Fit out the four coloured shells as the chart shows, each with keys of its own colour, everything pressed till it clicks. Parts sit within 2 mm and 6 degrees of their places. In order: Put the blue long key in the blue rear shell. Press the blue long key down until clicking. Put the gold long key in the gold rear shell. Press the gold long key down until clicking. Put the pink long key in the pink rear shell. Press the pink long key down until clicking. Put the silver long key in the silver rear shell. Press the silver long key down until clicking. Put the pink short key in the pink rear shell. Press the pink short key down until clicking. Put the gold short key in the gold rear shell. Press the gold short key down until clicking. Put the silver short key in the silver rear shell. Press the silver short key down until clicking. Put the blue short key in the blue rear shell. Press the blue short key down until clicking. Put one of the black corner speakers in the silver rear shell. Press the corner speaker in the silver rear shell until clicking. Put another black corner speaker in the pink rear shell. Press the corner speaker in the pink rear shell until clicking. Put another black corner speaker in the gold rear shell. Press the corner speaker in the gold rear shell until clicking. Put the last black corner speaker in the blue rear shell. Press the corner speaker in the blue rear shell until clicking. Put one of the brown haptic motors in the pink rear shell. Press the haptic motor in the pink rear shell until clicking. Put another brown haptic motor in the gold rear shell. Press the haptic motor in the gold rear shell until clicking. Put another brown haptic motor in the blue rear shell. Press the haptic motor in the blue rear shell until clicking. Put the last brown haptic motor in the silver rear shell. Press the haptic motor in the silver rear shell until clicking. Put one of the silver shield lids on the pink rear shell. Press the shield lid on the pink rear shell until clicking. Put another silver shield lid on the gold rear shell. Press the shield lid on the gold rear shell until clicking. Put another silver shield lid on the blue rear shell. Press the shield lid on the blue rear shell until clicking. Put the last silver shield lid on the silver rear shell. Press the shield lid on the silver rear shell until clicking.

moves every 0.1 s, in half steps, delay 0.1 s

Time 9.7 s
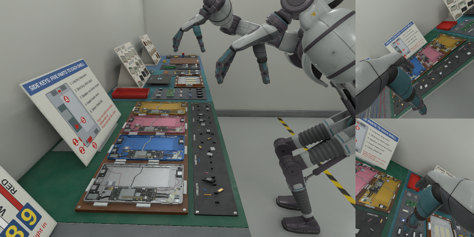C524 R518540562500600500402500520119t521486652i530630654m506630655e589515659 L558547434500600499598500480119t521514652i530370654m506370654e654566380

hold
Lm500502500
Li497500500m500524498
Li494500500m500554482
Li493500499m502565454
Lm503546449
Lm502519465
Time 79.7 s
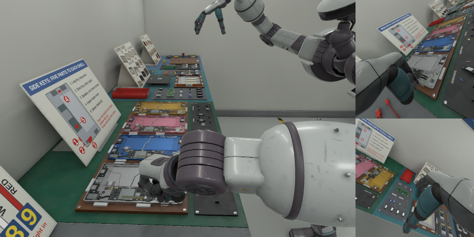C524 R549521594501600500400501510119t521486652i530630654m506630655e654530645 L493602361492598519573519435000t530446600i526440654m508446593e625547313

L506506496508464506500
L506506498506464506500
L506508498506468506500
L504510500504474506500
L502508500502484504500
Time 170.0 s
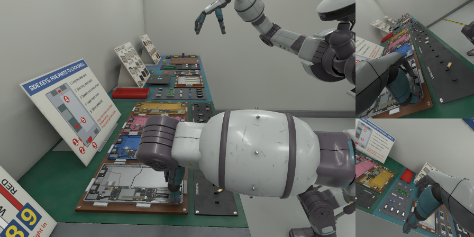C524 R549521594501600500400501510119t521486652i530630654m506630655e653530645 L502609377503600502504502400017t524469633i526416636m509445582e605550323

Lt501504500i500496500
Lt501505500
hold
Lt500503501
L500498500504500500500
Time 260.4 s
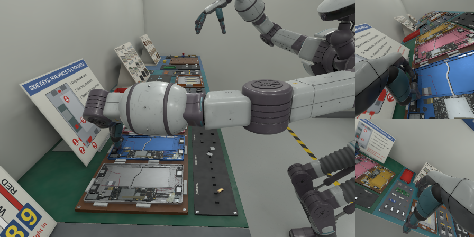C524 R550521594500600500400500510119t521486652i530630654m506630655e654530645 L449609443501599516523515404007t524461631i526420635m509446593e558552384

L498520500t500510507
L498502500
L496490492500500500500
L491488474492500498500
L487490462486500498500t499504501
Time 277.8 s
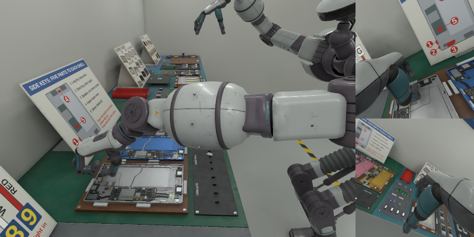C524 R549521594501600500400501510119t521486652i530630654m506630655e653530645 L447605389483598504598517507009t525464635i527423635m509446593e586537339

L595490544500498496500
L597494544500498494500
L599500544500498494500
L599498544500498494500e537496471
L599500546500498494500e531494477
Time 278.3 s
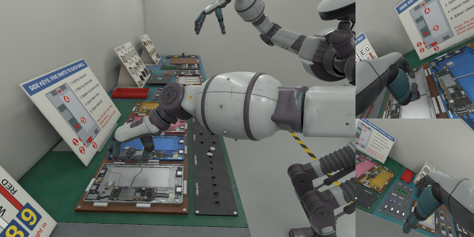C524 R549521594501600500400501510119t521486652i530630654m506630655e654530645 L471601400485599503598515509006t524461634i527423635m509446593e597534330

L599500546500498494500e531494479
Re498500500 L599500544500498494500e529500479
L599498544e524498485
L601508544500498494500e518504488
L599502546500498494500e514500492
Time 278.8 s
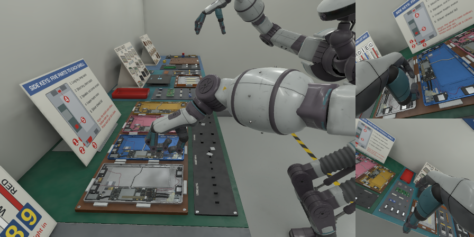C524 R549521594501600500400501510119t521486652i530630654m506630655e653530645 L497601411487599503599512511006t524461634i527423635m509446593e605534324

L601506546500498494500e512500492
L599504546500498494500e508498494
L599508544500496494500e504500496
L597510542500496494500e498502502
L587518540498496492500e488500506
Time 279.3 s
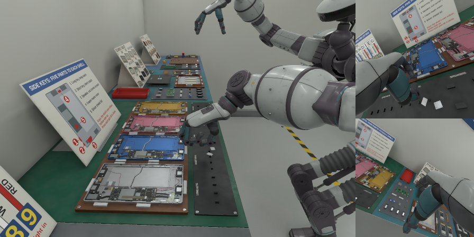C524 R549521594501600500400501510119t521486652i530630654m506630655e653531645 L523602423490599504599510514006t524461634i527423635m509446593e609534321

L571524534e484502510
L547532523500498494500
L526532513
L510522504
hold
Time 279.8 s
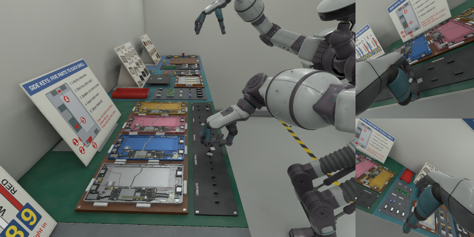C524 R549521594501600500400501510119t521486652i530630654m506630655e653530645 L539608430493600503598506517006t524461634i527423635m509446593e606536323

hold
hold
L492502510
L484506518
L486512516
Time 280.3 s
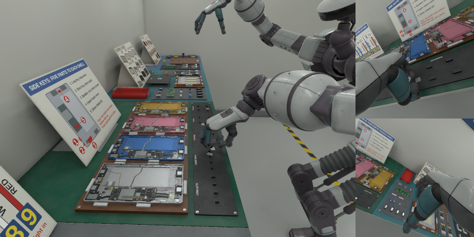C524 R549521594500600500400500510119t521486652i530630654m506630655e653530645 L538609431494600503598506516006t524461634i527423635m509446593e605536323

L492514508
L498514502
L500512500
hold
L500506500
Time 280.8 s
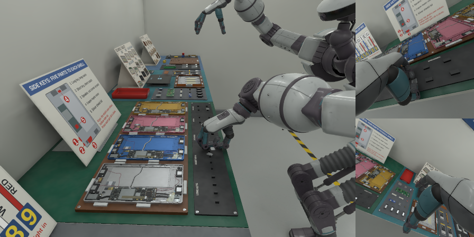C524 R549521594500600500400500510119t521486652i530630654m506630655e653530645 L537612433494600503598506516006t524461633i527423635m509446593e602537326

Li500502500
Lt500497500i500505500
hold
L500504498498500500500t500496501i500505500
Li500505500
Lt500501500i500501499
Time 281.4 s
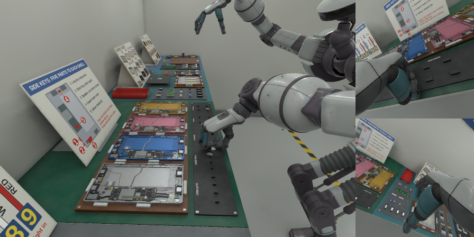C524 R549521594501600500400501510119t521486652i530630654m506630655e653530645 L537612433494600503599506516001t524458633i527428636m509446593e602537326

Lt501499498i501502498m500500498
Li501503498m500501496
Lt500497499
Li500504499m500500496
Lm500500496
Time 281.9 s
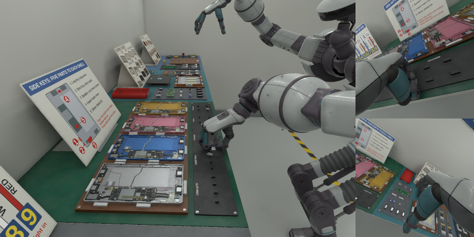C524 R549521594501600500400501510119t521486652i530630654m506630655e653530645 L537612433494600503598506516001t524459632i527428635m509447589e601537326

hold
Lm500500496
hold
L500492500
L498480502m500499498e500488500
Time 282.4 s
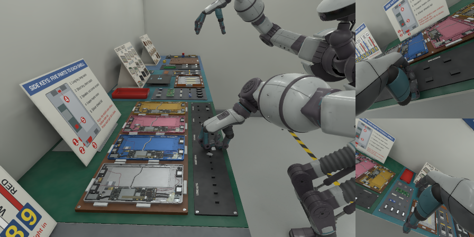C524 R549521594501600500400501510119t521486652i530630654m506630655e653530645 L537612433494600503598506516001t524459633i527428635m509446583e601537326

L488464510e492476506
L471458523500502500500
L445466543500504500500
L425478558500506500500e439482551
L414490564500506500500e430482564
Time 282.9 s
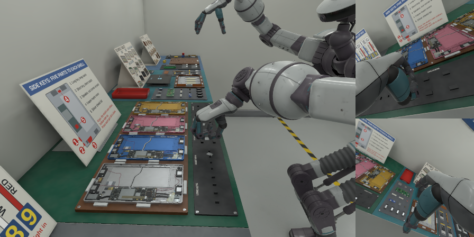C524 R549521594500600500400500510119t521486652i530630654m506630655e653531645 L529604439494600503599506514001t524459633i527429636m509445582e597533330

L412494566500506500500e432486566
L412496566500508502500e436490569
L412498568502508502500e440498569
L412502566502506502500e444498569
L414508564502506502500
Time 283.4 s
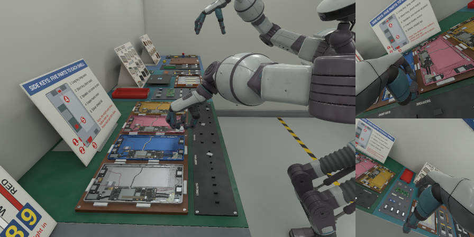C524 R549521594501600500400501510119t521486652i530630654m506630655e653530645 L506603456495600503600505508001t524459633i527429636m509445582e579529347

L423512558500506502500
L435518550500506502500
L453522535502506504500e475514537
L474526517e485508524
L490518506e494506510
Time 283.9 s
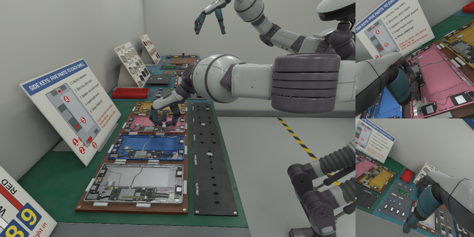C524 R549521594501600500400501510119t521486652i530630654m506630655e653530645 L490607469495600503600505503001t524459633i527429636m509445582e568532363

L498506502500500502500e498506502
L500502498
hold
hold
L500504500
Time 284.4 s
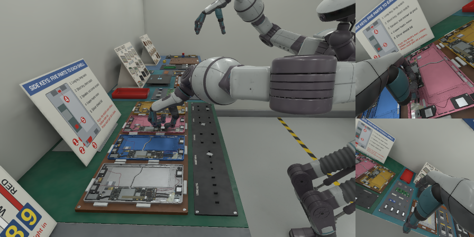C524 R549521594501600500400501510119t521486652i530630654m506630655e653531645 L489608470494600503600506503001t524459633i527429636m509445582e567533364

L500506500
L500506502
L500504500t501497499i501502499m500500499
L500504500t500499500i500501500m500500499
Lt500501500i500499500m500500501
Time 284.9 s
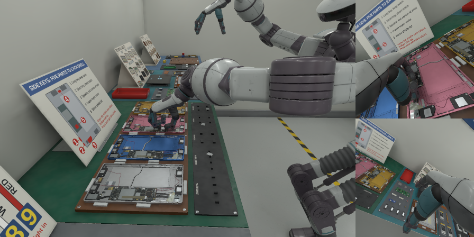C524 R549521594501600500400501510119t521486652i530630654m506630655e653531645 L489609470494600503600506503001t524459633i527429636m509445581e567533364

Lm500500501
Lt500502500i500499500
Lt500504500i499494500m500501504
Lt500502500m500500507
Lt500500501m500500508
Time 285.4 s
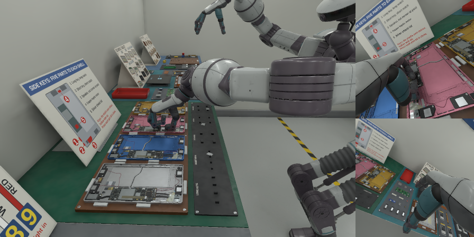C524 R549521594501600500400501510119t521486652i530630654m506630655e653531645 L489610470494600503600506503006t524462633i527425636m509446584e567533364

Lt500499500i500499500m500500506
Lm500500504
hold
hold
L502494500502500512500
L500488500501500522500
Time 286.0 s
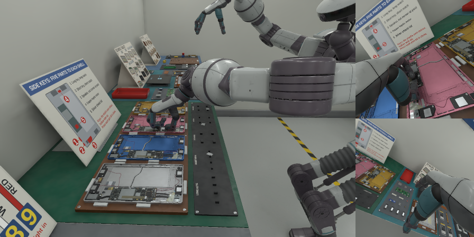C524 R549521594501600500400501510119t521486652i530630654m506630655e653531645 L489610470494600503600506503007t524461633i526422636m509446592e567533364

L486490502502500518500
L470498503e494498512
L474504503
L488504502
L498508498
